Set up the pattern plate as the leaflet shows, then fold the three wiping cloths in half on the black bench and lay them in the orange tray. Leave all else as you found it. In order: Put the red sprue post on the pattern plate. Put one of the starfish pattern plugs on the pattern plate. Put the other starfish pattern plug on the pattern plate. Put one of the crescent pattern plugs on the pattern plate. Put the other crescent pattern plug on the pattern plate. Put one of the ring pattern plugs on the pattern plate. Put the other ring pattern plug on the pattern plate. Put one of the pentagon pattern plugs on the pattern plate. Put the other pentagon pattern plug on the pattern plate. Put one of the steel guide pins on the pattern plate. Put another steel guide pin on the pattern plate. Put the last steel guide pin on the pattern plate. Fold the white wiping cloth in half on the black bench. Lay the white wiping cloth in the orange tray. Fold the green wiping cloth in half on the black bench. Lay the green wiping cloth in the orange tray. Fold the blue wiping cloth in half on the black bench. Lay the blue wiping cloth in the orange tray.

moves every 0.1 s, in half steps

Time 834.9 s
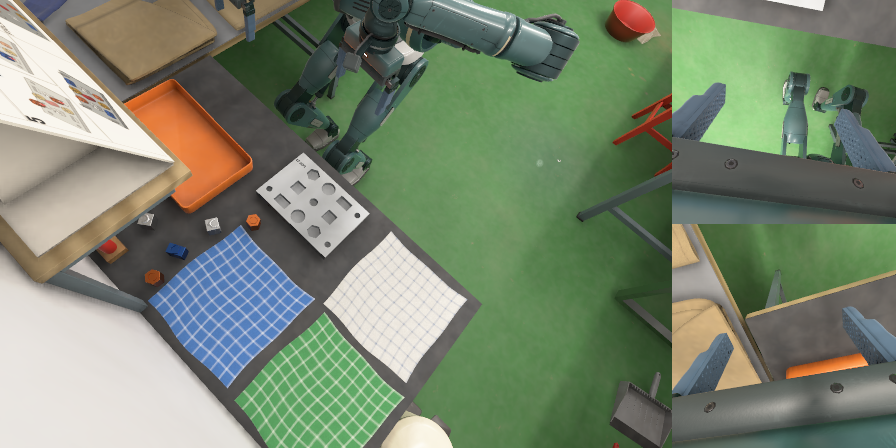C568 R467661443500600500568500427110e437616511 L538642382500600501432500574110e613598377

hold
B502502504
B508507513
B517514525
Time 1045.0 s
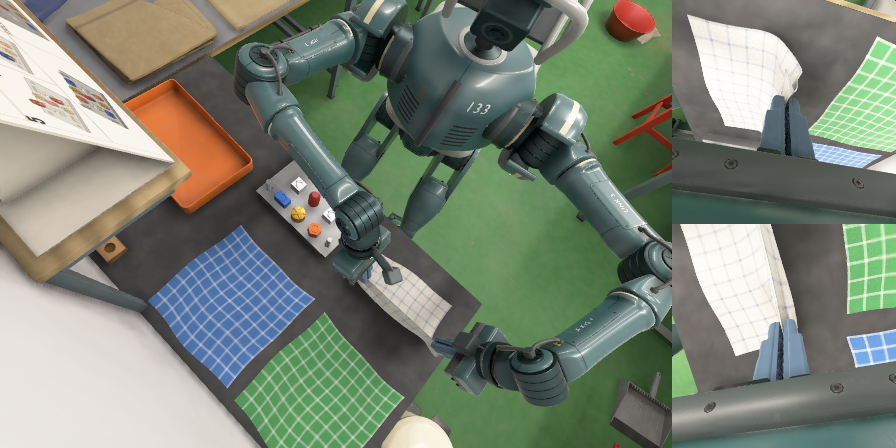C568 R546672289526594477433500426003e489618364 L580673256475594523433500426002e659617283

R475532478 L479530476
R481524484 L487522482
R489516490 L492514489
R496506495 L497506494e491492500
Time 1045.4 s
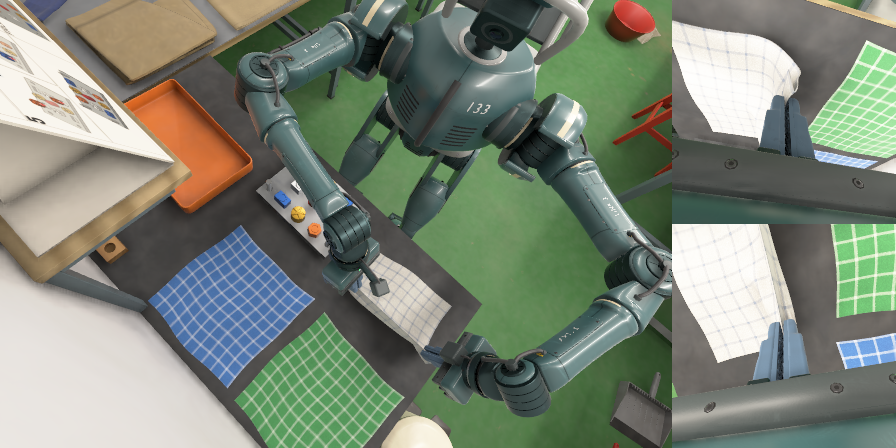C568 R542677285526594477433500426003e489622363 L577677253474594523433500426002e654620282

Le496494500
hold
hold
hold
R502500505 L504500505
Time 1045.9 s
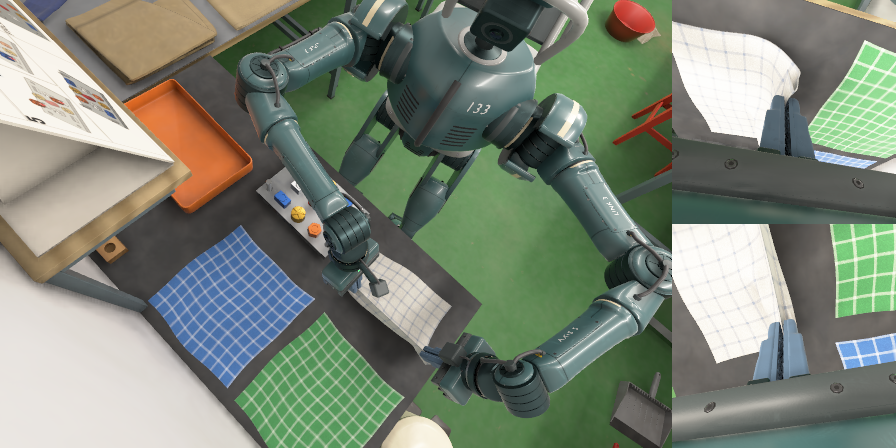C568 R542677285525594477433500426003e489622363 L576677253474594523433500426002e653619282

R504502509502498501500 L511502510
R509504514 L515506519500496500500
R512508520500496500500 L520508526
R513512523500496500500 L522510532500496500500
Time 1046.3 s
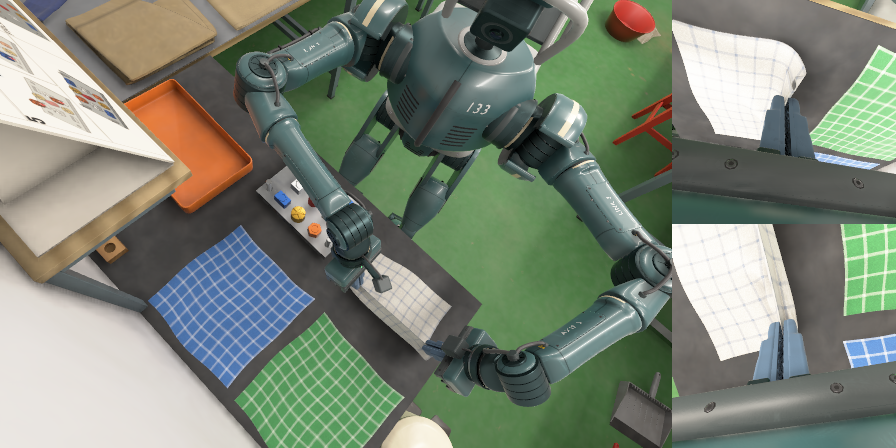C568 R544678288526594477434500425003e489623363 L579679257474594523434500425002e658619283

R514514525500496500500 L522512532498494499500
R515516523500496500500 L521514529
R515516523500496500500 L519514528500496500500
R514518521502496501500 L518516525
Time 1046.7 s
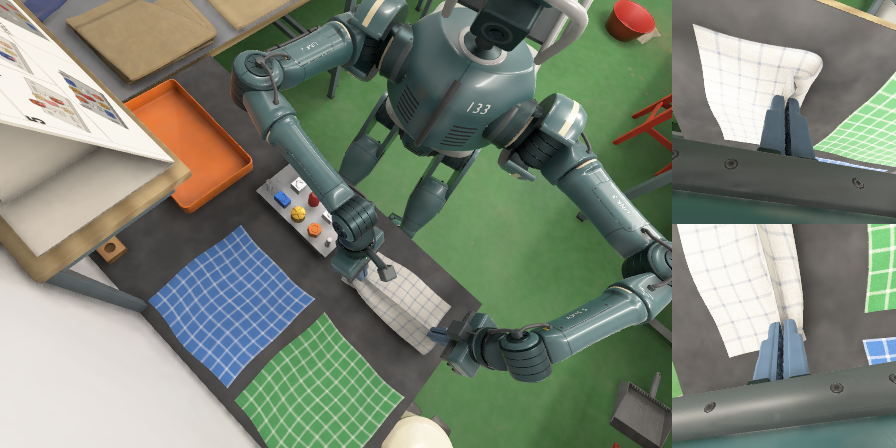C568 R547682293527594478436500423003e487624365 L584682264473594521437499423002e666621285

R514518521 L517518524501498498500
R515520519500498500500 L516522522501498498500e520502508
R513520518500496500500 L515522519500498500500e520504508
R511520517 L515520519500498500500e520506508
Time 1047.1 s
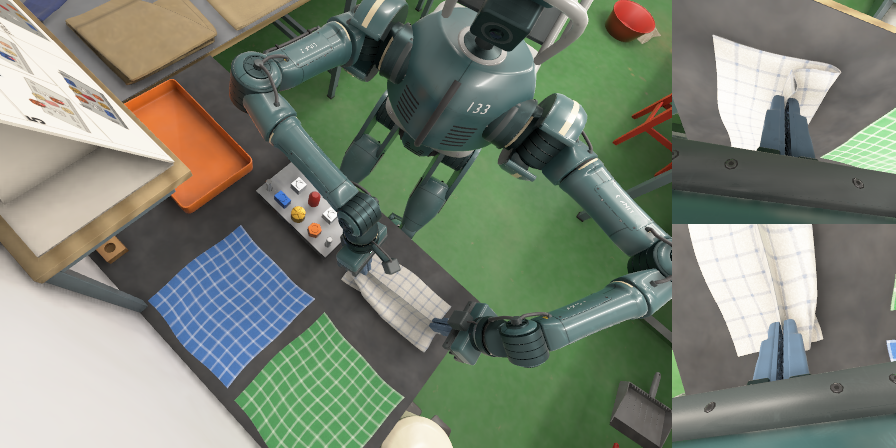C568 R551686298527594479438500422003e486625365 L587686268473594521438500422002e670622287

R511520517500498500500 L515522519500498500500e519508507
R511518514500498500500 L511520514500498500500e515508506
R510516512 L508518511e507502504
R507518508 L507516508500498500500e505504503
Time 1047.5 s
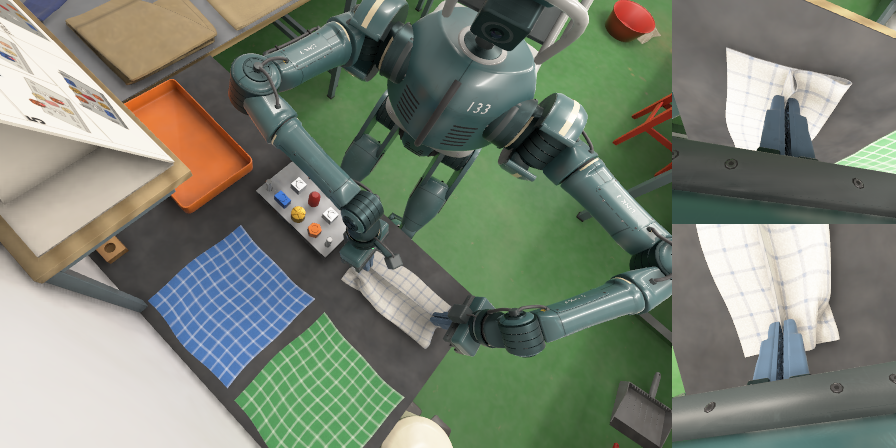C568 R553690301527594479439500421003e486626365 L590691272473594521439500421002e673623288

R503516506 L504516505
R503514504 L503516504
R501514503 L503514504
R501514503 L502514501
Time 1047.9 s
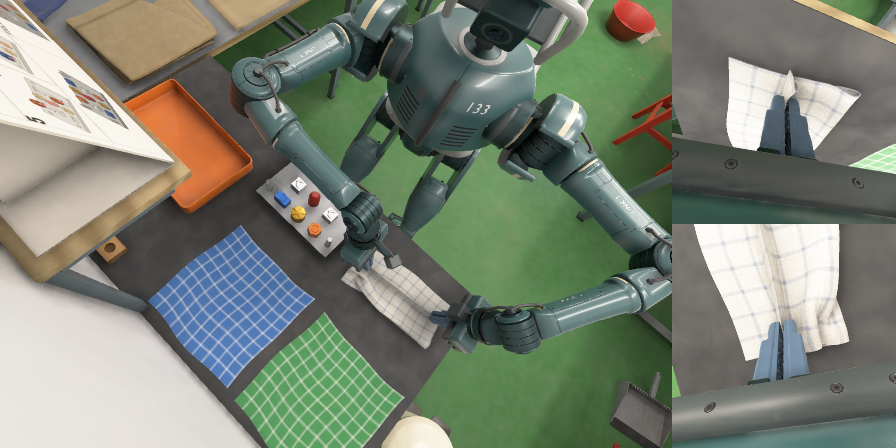C568 R554694302527594479439500421003e486628365 L590694273472594521439500420002e674625288

R501512503e500498500 L502514501
R500510500 L502512501
R498506499 L502512501
hold
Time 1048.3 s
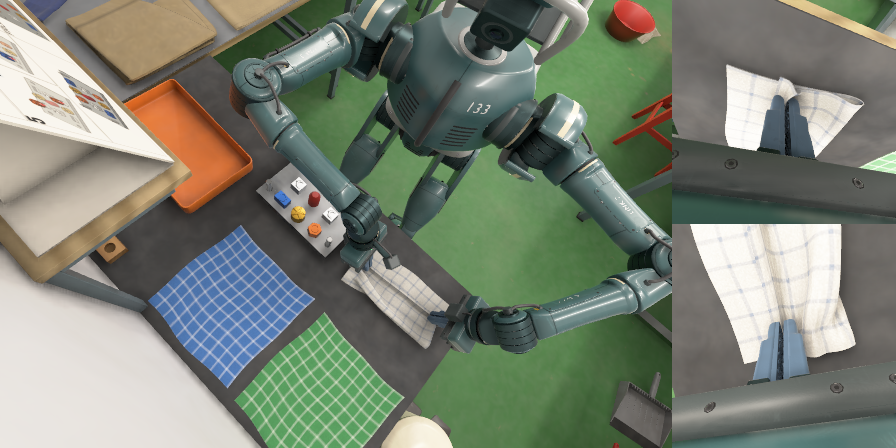C568 R554696302527594479439500421003e486628365 L591696273472594521439500420002e674625288

hold
R500502500
hold
hold
R501502503500500500510 L503502504500500500510
